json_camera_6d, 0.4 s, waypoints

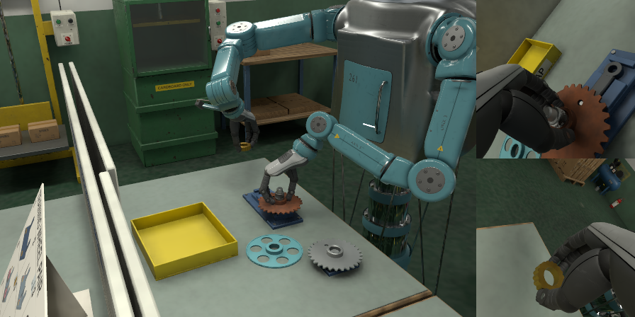R 17 -41 1351, 4 92 40, 63 -33 70, 35, tips 14 22 124, 21 73 125, 4 71 125. L 110 102 1177, 4 92 40, 99 -8 11, 30, tips 15 -24 124, 21 -69 126, 4 -68 125. Base. Camera 624, -3 -92 -39
{"right": {"position": [0.017, -0.041, 1.351], "rotation": [-0.779, -0.223, 0.586, 0.626, -0.334, 0.705], "gripper": 0.035, "thumb": [0.014, 0.022, 0.124], "index": [0.021, 0.073, 0.125], "middle": [0.004, 0.071, 0.125]}, "left": {"position": [0.110, 0.102, 1.177], "rotation": [-0.131, -0.388, 0.912, 0.991, -0.084, 0.107], "gripper": 0.030, "thumb": [0.015, -0.024, 0.124], "index": [0.021, -0.069, 0.126], "middle": [0.004, -0.068, 0.125]}, "base": [0.000, 0.000, 0.000]}

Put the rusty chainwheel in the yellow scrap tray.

{"right": {"position": [0.018, -0.041, 1.351], "rotation": [-0.779, -0.223, 0.586, 0.626, -0.334, 0.705], "gripper": 0.020, "thumb": [0.016, 0.041, 0.119], "index": [0.020, 0.059, 0.122], "middle": [0.005, 0.065, 0.123]}, "left": {"position": [0.089, 0.047, 1.142], "rotation": [-0.131, -0.388, 0.912, 0.991, -0.082, 0.107], "gripper": 0.015, "thumb": [0.017, -0.050, 0.116], "index": [0.020, -0.052, 0.120], "middle": [0.004, -0.061, 0.122]}, "base": [0.000, 0.000, 0.000]}
